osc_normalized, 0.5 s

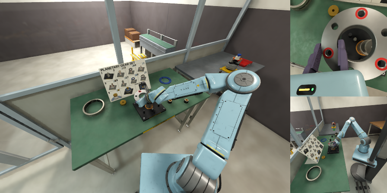R 479 229 177, 47 60 -65, 79 -61 0, 36. Base. Head 2 46. Camera 21 187 672, 70 2 -72, 3 -100 0

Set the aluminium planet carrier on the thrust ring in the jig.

[0.166, -0.211, -0.003, 0.007, -0.006, -0.056, 1.00, 0.000, 0.000, 0.000, 0.000, 0.000]
